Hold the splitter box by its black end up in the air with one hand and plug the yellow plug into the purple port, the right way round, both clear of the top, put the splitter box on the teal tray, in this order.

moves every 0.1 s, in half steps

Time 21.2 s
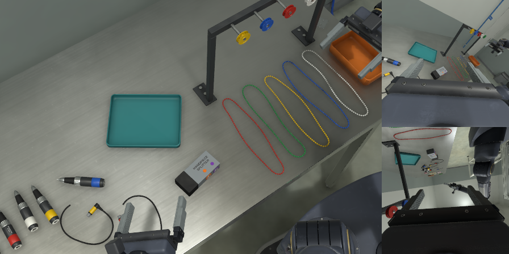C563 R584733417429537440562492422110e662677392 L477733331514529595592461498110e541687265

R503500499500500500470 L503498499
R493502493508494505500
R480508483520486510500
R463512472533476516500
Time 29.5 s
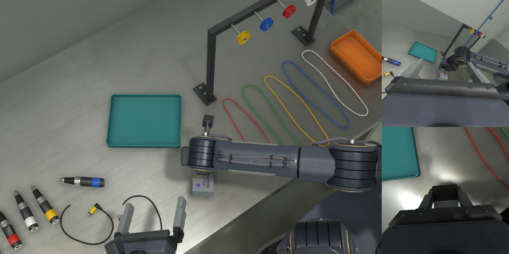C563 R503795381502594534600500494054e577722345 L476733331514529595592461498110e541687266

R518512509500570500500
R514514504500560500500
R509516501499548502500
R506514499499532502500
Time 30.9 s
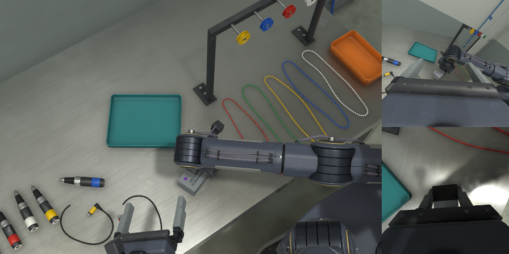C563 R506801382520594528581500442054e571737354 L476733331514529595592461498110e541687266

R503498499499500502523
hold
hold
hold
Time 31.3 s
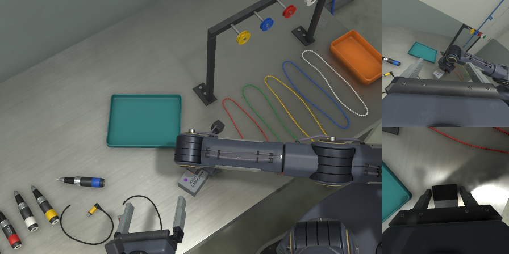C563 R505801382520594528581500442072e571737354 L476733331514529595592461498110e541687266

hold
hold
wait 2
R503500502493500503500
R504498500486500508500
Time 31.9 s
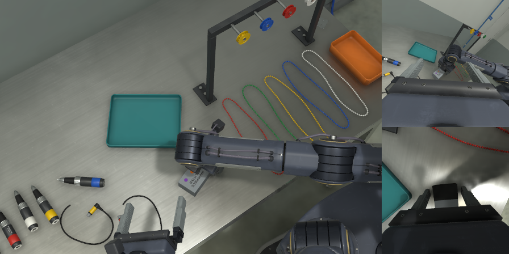C563 R505801382518595525581500442077e571736354 L476733331514529595592461498110e541687266

R503496499479500515500
R500492496474500519500
R500492496473500521500
R500490496472500522500
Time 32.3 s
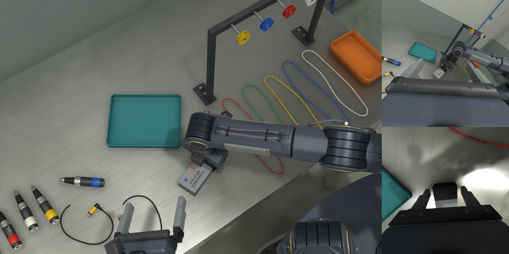C563 R505800381505600506581500442077e575724356 L476733331514529595592461498110e541687266

R500490496470500521500
R501492498470500521500
R503496499470500521500
R503498499470500521500
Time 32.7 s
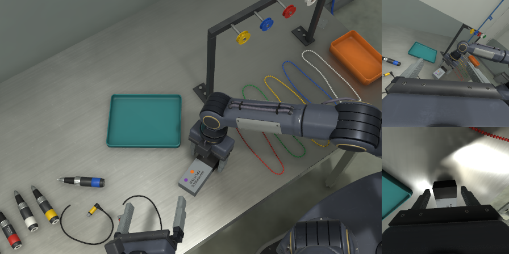C563 R505799381489598484582499442077e580714364 L476733331514529595592461498110e541687265

R501502498470498521500
R500504496470498521500
R500502496470500521500
R500502496470500521500
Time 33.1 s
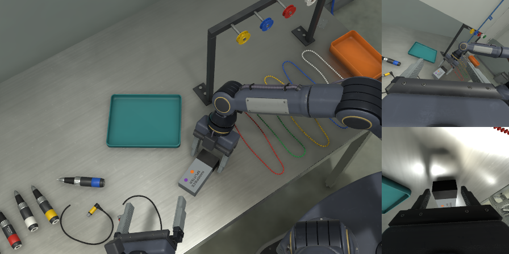C563 R505800381475590463582500443077e584710375 L476733331514529595592461498110e541687265

R499502497470500521500
R500502496471500519500
R500500496470500521500
R502500497473500521500
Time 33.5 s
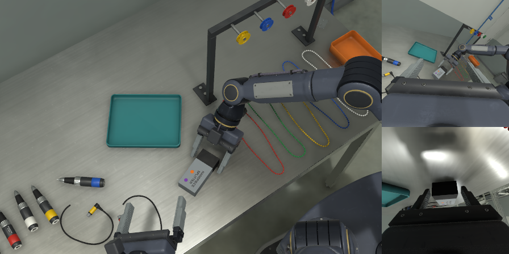C563 R504800380462575445582500443077e587712389 L476733331514529595592461498110e541687265

R501500498478500517500
R501500498483500513500
R501500498487500509500
R503500499491500506500
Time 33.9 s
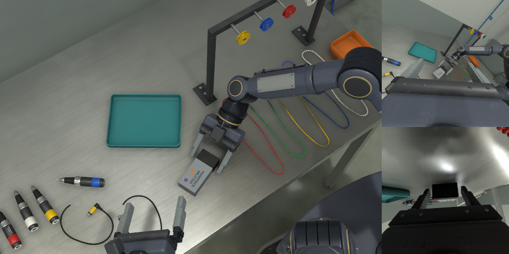C563 R504801380457565437582500443077e589716397 L476733331514529595592461498110e541687265

R504500500495500504500
R504500498
R503500499499500502500
hold
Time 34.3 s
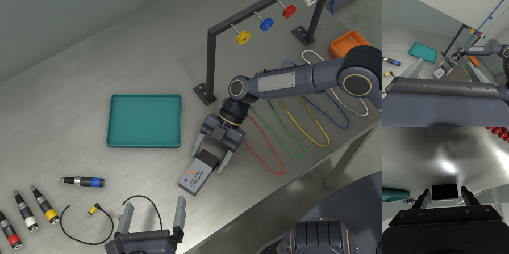C563 R504801380456563436582500443077e590717399 L476733331514529595592461498110e541687265

hold
hold
R503498499500500500460 L503498499500500500460
R503498499500500500460 L503498499500500500460
R503498499500500500460 L503498499500500500460
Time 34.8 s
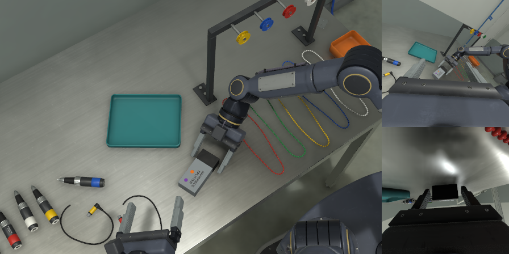C563 R504801380456563436582500443077e590717399 L476733331514529595592461498093e541687265

L504498498500500500460
L504498498500500500460
R501498498500500500460 L503498499500500500461
R501498498500500500490
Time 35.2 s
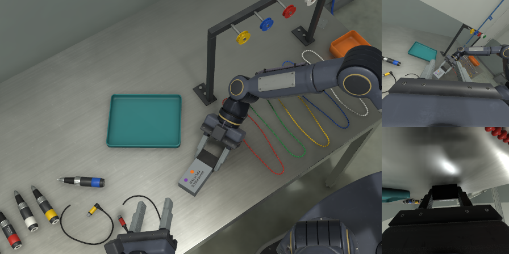C563 R504801380456563436582500443054e590717399 L476733331514529595592461498044e541687265

R503498499500500500490
R503498499500500500490
hold
R503496499 L504500500498500506500
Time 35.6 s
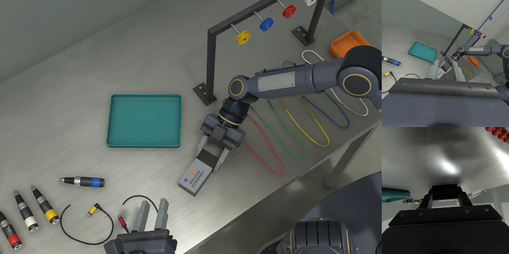C563 R504801380456563436582500443055e590717399 L476733331514529595592461498032e541687265

R503490499 L501502506495502516500
R504480498502500501500 L498506511488504526500
R502470497502498504500 L493510515482504536500
R502464497503498507500e508476488 L492514516475508546500
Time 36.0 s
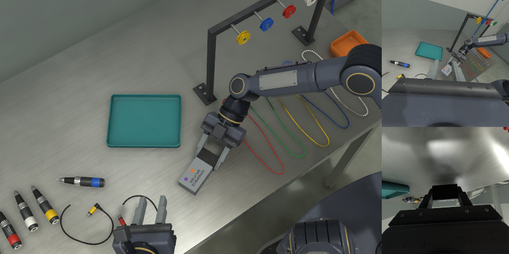C563 R504797380455563437583502444055e591714398 L475735333509541591598482499032e542685268

R504458498506498509500 L490516520472514551500
R506458494510496511500 L489516521471518553500
R504458493510494514500 L487516520471520553500
R504462493512494515500 L487518520469524552500
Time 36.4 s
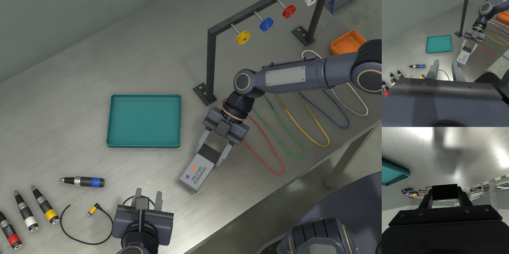C563 R505789379452564440584512447055e594707396 L472739338501561579597518485032e545681274

R505464492512494515500 L488518519469526549500
R505464492514492516500 L485516519467530548500
R506466494514492516500 L486516517465532547500
R506466494512492515500 L485516516466536542500
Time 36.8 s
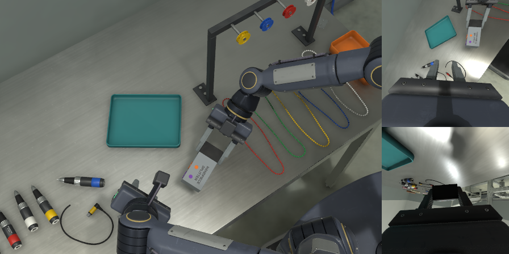C563 R505782377448564444584527453055e599701394 L468743342493578562579542456032e544679279

R504466493512492515500 L485516516465538540500
R504464493514492516500 L482516517464540538500
R506464494514490516500 L483516515465542537500
R506462494514490516500 L484516514464544534500
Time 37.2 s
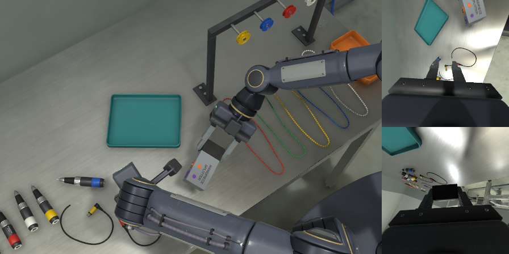C563 R506775376445564447583541462055e603696393 L464747346486589543548544424032e541676286

R505462496514490516500 L483516515462546530500
R505462496512490515500 L483516515461546527500
R506460494513488513500 L480516516462550526500
R508460495515488514500 L481516514462550523500
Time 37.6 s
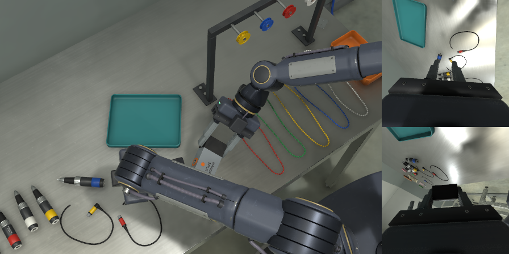C563 R506768376442564449581551472055e607692392 L460751349480595525514528405032e539674298

R508460495514488516500 L481516512461550520500
R507458497512488515500 L480518513460552517500
R506458499512488515500 L478518512458552514500
R506458499513488513500 L478518512459552512500
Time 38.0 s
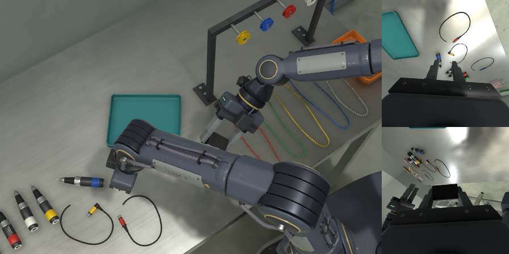C563 R507759375440562450577563487055e612689391 L454755352473596503470495405032e536674313

R508458498511486512500 L479518510459554509500e489510573
R510456499510486514500 L477520509456554505500e488514575
R511460502509486513500 L476520511457552504500
R511460502510486511500 L475522510457552501500
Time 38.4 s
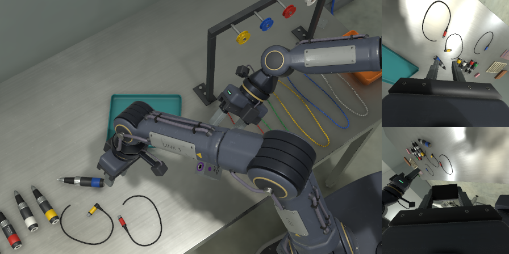C563 R509751375440561449572569498055e616686391 L449760354468594486440469426032e533677328

R510460499510486511500 L476522508456552498500
R512458500509486513500 L475524506456552495500
R512458503507484512500 L472524506454554494500
R512460503507484512500 L473526504456552491500
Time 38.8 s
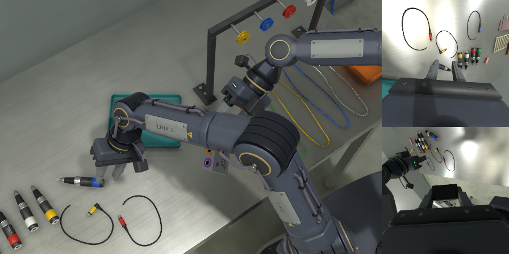C563 R511742376441560446565575513055e619685391 L442766356462587468415453475032e529682339

R514458504507484512500 L475530503454550487500
R514458504505486510500 L475530498452548486500
R514460504504484509500 L474534496451550483500
R513462506502484511500 L476536489452548482500
